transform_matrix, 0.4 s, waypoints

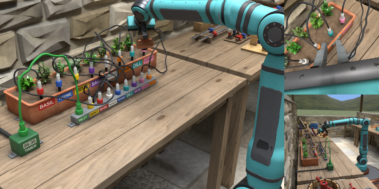R 754 -112 1048, 58 -43 -69, -59 -81 0, 22. Camera -297 969 1527, 61 -65 -46, -72 -69 1
matrix: 0.561 -0.588 0.583 0.754 -0.404 -0.809 -0.428 -0.112 0.723 0.004 -0.691 1.048; gripper: 0.022

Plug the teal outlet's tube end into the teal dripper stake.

matrix: 0.560 -0.588 0.583 0.678 -0.404 -0.809 -0.428 -0.099 0.723 0.004 -0.690 1.122; gripper: 0.060
